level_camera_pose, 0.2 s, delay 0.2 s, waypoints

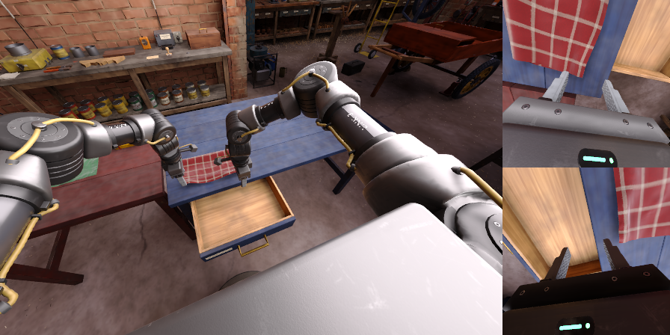R -45 609 430, -2 100 6, -34 -6 94, 62. L -298 592 425, -2 100 3, 33 4 -94, 64. Base. Camera 1457, 0 78 63, 100 0 0
R489652358498600506466494594062 L426648356498600503533504406064 B500500500

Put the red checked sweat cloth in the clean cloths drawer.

R481652380500600501467499595065 L425652363499600500532500405067
